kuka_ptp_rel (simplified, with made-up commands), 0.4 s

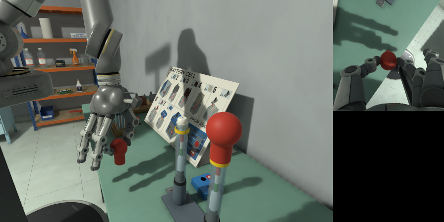R joints 29 36 -52 131 45 36 51, 152 -403 105, -3 -8 -100, -100 4 2, 38, tips 0 -32 174, 30 99 175, 0 29 177, -30 99 175. Torso joints 781. Base. Camera -170 -787 400, 77 52 -37, 56 -83 1

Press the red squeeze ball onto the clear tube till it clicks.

PTP_REL {A1 -0.36, A2 -0.28, A3 -0.71, A4 -0.15, A5 -0.89, A6 0.58, A7 0.30}
GRIP(23.1)
SET_index({index_x 0.0, index_y -2.8, index_z 1.1})
SET_ring({ring_x 0.0, ring_y -1.8, ring_z 0.5})
